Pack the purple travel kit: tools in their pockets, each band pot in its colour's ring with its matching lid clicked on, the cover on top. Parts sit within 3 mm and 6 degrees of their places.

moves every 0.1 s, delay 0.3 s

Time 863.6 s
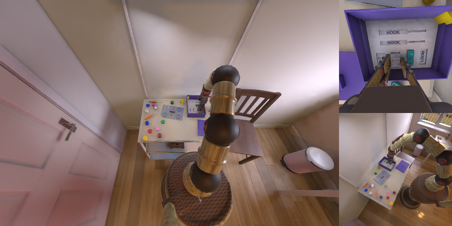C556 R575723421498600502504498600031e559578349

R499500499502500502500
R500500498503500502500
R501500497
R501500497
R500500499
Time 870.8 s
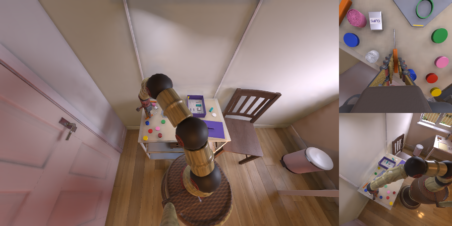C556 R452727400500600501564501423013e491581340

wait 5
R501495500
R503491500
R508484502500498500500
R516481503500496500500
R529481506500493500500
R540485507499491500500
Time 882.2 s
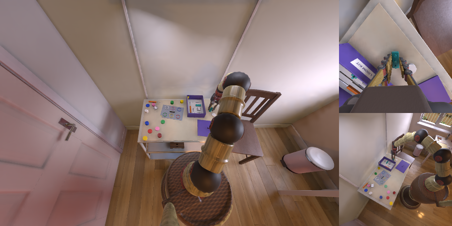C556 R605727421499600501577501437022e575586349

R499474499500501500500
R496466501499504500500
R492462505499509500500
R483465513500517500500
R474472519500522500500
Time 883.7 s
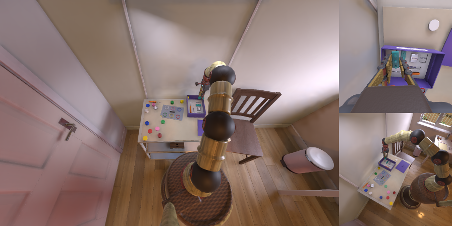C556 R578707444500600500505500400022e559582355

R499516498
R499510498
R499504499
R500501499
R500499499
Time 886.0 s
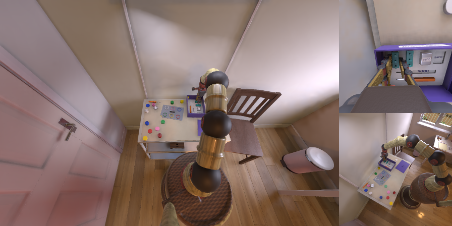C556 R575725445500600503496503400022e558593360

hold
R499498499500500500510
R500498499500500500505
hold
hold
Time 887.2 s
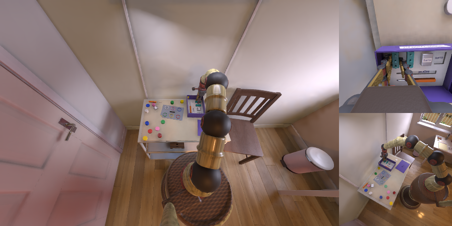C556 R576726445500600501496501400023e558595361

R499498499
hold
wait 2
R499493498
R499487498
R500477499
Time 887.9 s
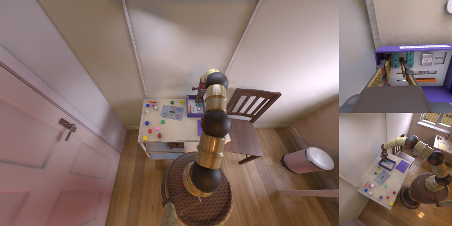C556 R575726445500600501496501400027e558595361

R499471499
R494463499
R485461499500500500495
R469468500500501500500
R454480499
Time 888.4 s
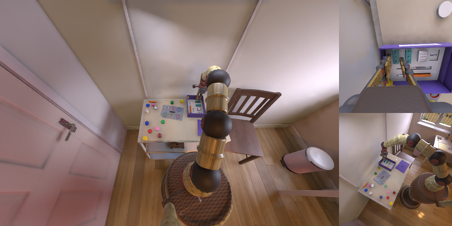C556 R575718445500600502496502400027e558590358

R446493499500501500500
R446498500
R446502499500501501500
R446503499501501501500
R446504499501501501500
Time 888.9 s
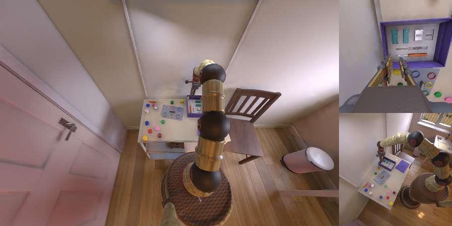C556 R555705446501600502495502400022e548580355

R446503499
R445503500500502500500
R445504499
R446504499501501501500
R446502500
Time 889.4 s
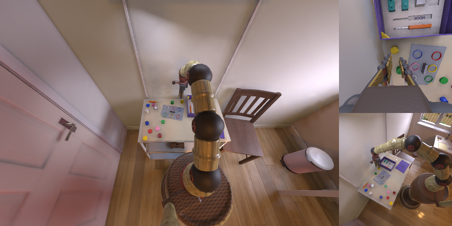C556 R529708446500600503493503400022e534581356

R446502499501501501500
R446504499
R446504500501501500500
R446504500
R446503500501501501500
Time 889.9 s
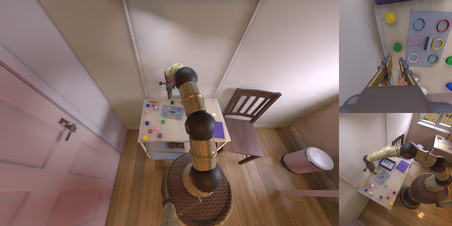C556 R500710446500600503491503400022e519585357

R448503499501502501500
R452504499
R457505500
R466507500
R475509499501501501500
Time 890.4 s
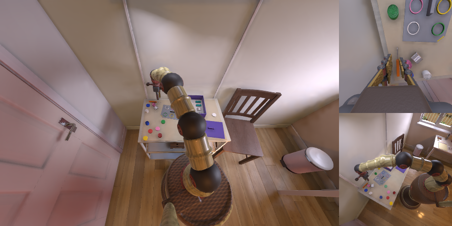C556 R469714447501600504488504401022e504593357

R487509499
R497508499
R502505499
R502502499
hold
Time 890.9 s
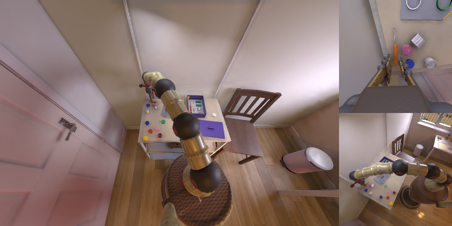C556 R455719447500600505487505401022e496602358

hold
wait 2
R503498499
hold
R503498500
hold
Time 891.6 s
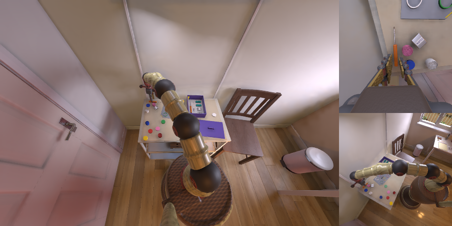C556 R455720447500600505487505401022e495603358

hold
hold
R504499498499499500500
R506500498498499500500
R505503499
R503507499499500500500
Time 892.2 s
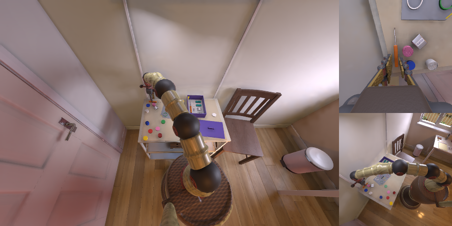C556 R456720447500600505487505401022e496603358

R502510499
R501511499500500500487
R501509499
R501505499
R502501499
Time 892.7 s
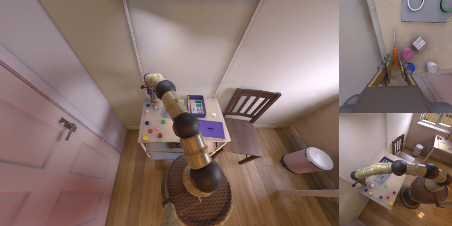C556 R457724447500600502488502401022e496606359

hold
hold
hold
hold
hold
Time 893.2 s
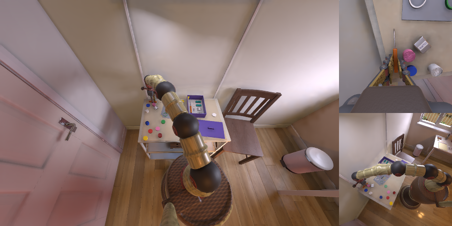C556 R457727447500600503488503401013e496608360

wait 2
R501494499
R502490499500499500500
R506482498499496500500
R513476496499493500500
R525474494499489501500
R537477490499484500500
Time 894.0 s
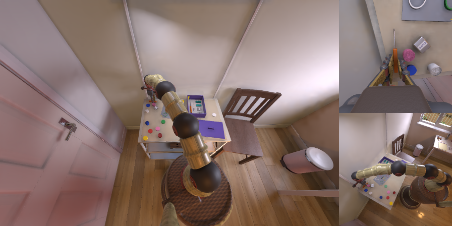C556 R457726447500600503488503401012e496607359

R547482489499480500500
R551486488499478500500
R553490487500477500500
R554491487500477499500
R554491486500477499500
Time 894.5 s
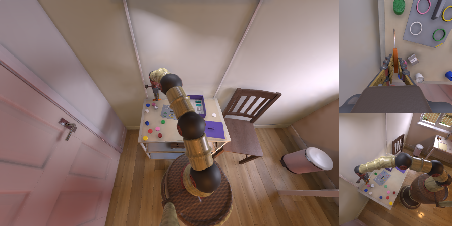C556 R472715443499600502513502401012e505592357

R554490487500477499500
R553491487500477499500
R553491487499477499500
R553491487499477500500
R553490487500477500500
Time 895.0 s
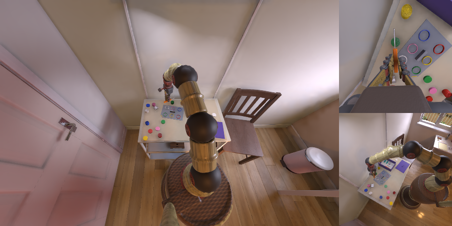C556 R500710437499600502553503415012e519579352

R553491486500477500500
R553491486500477499500
R552491487500477499500
R552493487500477499500
R552498486500477499500
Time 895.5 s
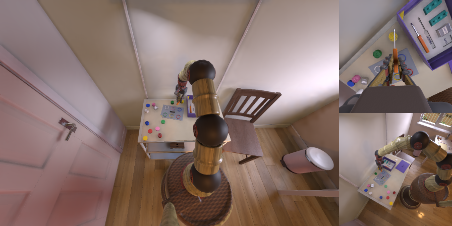C556 R528707430497600501583503444012e534571347

R550505487500478500500
R538519489500481500500
R524530493500486499500
R510532496
R502527499500498499500
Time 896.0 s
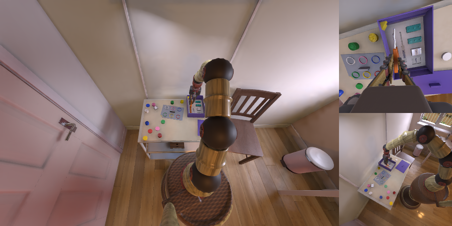C556 R555706424497600501599503483012e548568344

R499519498
R499512498
R500505499
hold
hold
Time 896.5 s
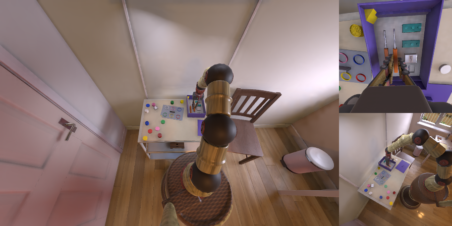C556 R562721422497600499600503496012e552577349

hold
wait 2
R498498499
R497498499
hold
hold
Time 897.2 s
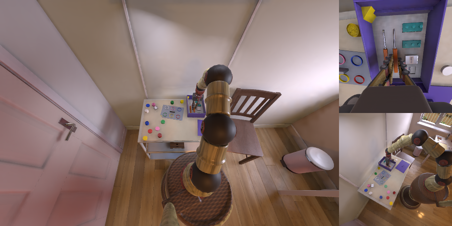C556 R562723422497600500600503496012e552578350

hold
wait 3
R500501497500500502500
R500503497499500504500
R501503497500500504500
R500501499
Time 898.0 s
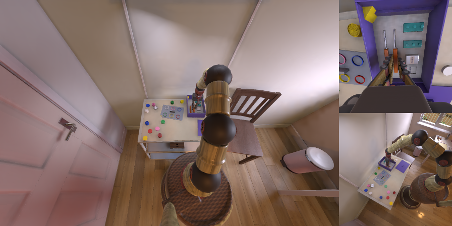C556 R561723422497600500600503496012e552578350

R500500499
R500499500
R501498501500500499500
R501498500500500498500
R499499500501500497500
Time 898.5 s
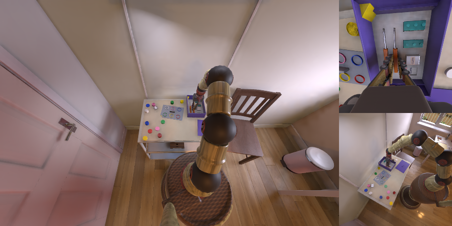C556 R561725422493600500600507496012e554580350

R498500499501500497500
R498501498501500498500
R499501498
hold
hold
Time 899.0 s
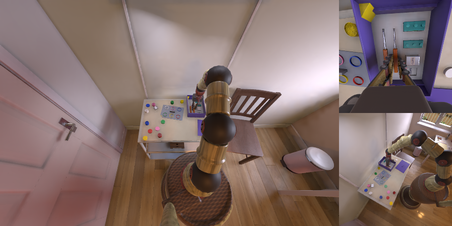C556 R562725422496600500600504496012e553580351

R500499498500500500510
R499499498500500499505
hold
R499499499500500500500
R500499499
hold
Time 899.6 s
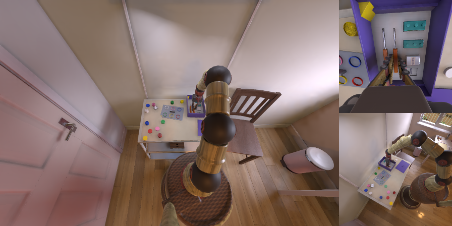C556 R561726422497600500600503496012e552580351

hold
hold
R499493499
R499487499
R500478499
R498471498
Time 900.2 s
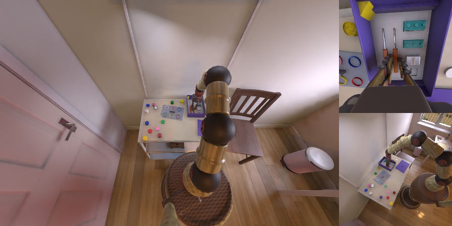C556 R561726422497600500600503496018e552580351

R491465499500498500500
R480464500500495500533
R465472501500492500500
R453483501500490499500
R447494501499489499500
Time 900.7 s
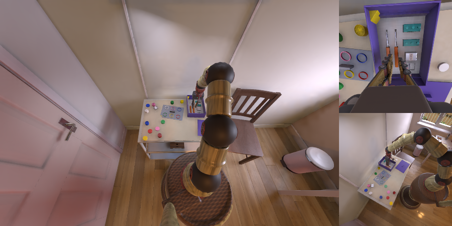C556 R560715422497600501600503497018e550573346

R445498502500489500500
R446501502500490500500
R447501501500490500500
R447501501500489500500
R446501501500489501500
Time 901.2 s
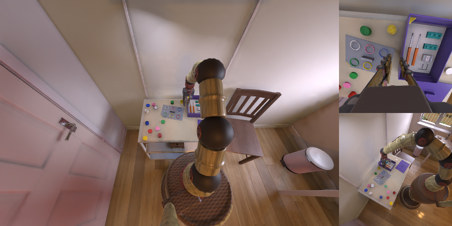C556 R537707423499600500599501515029e538568344

R446501502500490501500
R446502501500490500500
R447502501501489500500
R447502501501489501500
R447502501501490501500
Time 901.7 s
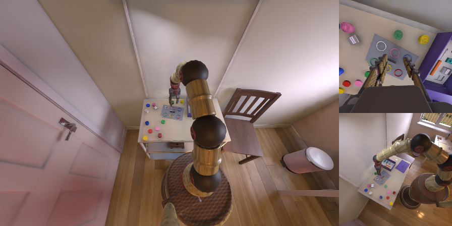C556 R511708424499600499595501532051e523571346

R448502502500490500500
R452505502500490500500
R459509501500491501500
R471514500501493501500
R482516500501496501500
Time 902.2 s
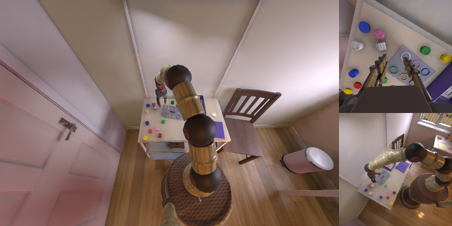C556 R480710426500600500586500551051e508577347

R493515499500498501500
R498510500
R501505500
R502502499
hold
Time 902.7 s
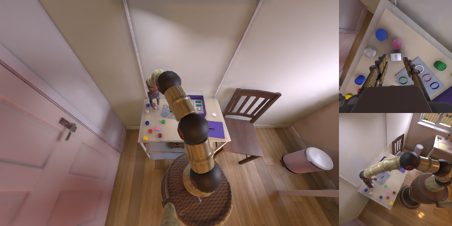C556 R466718426500600500580500560051e501586350

hold
hold
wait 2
R503499500
hold
hold
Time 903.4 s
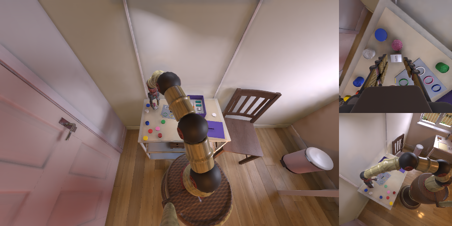C556 R465720426500600500580500560051e500587350

R501498499
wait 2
R501502499
R501506499
R502510499
R501510500501500500486
R501508500
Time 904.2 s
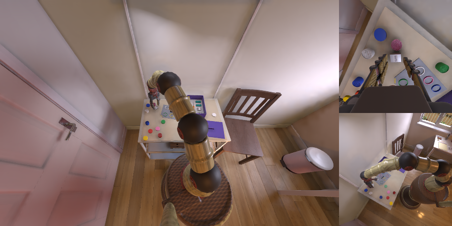C556 R466721427500600500580500560051e500587350

R501505499
hold
hold
hold
hold
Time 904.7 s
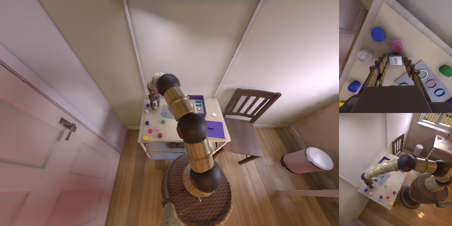C556 R466726426500600500580500560051e500590352

hold
R501498500500500500495
hold
hold
hold
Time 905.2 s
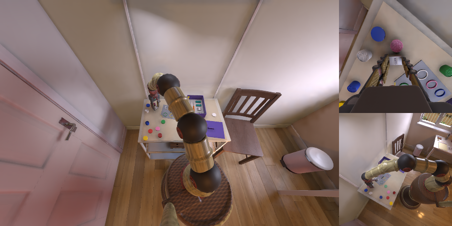C556 R466726426500600501580500560040e500590352

R501495499
R502490499
R505481498500501501500
R511475497500503501500
R524472496500505500500
R537474494499507500500
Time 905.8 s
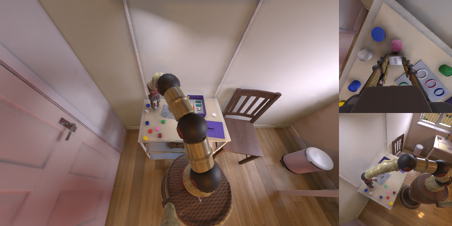C556 R466725426500600501580499560040e500589351

R547479493499508500500
R553485492499509500500
R556490491500510499500
R556491491500510499500
R556492490500509499500
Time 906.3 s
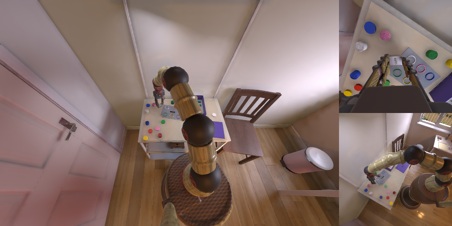C556 R480713424499600501585500552040e509577347

R556492491500509499500
R556492490499510499500
R556492490499510499500
R556492491500510499500
R556492491500510500500
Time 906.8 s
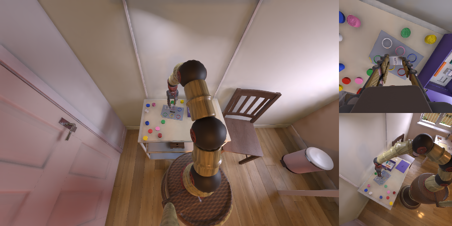C556 R509709420500600501593500536040e524568343

R555492490500510500500
R555492491500510499500
R555493490500509499500
R555494490500509499500
R555498490500510499500
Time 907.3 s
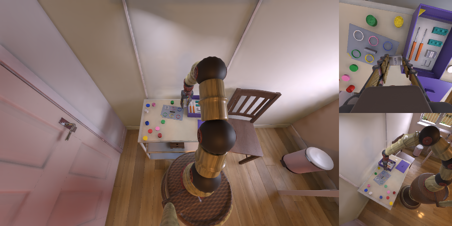C556 R539705415499600501598501518040e539563339

R552506490499510499500
R540520493499508499500
R525530495500505499500
R510533497
R502528499
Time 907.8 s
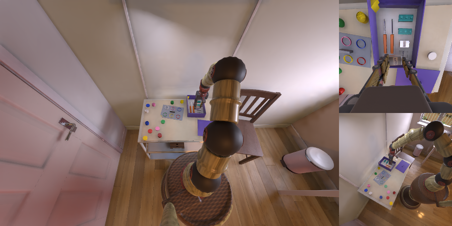C556 R568705410499600500600501500040e553563337

R499519499501500499500
R499512498
R499505498
R499501499
R499499500
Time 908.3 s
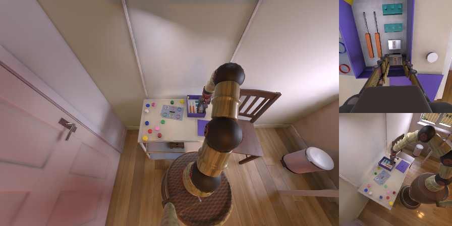C556 R575720409500600500600500496040e558572342

hold
hold
hold
hold
hold
